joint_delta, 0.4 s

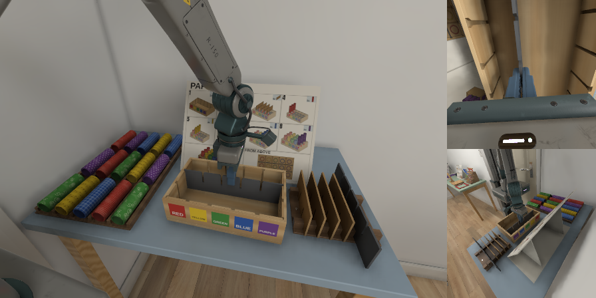R joints 22 37 -5 109 6 34 -124, 500 -213 63, 0 0 -100, -100 -6 0, 3. Torso joints 511. Camera 95 -320 427, 80 26 -54, 30 -95 -1

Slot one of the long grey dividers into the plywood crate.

R501501501499501501499515
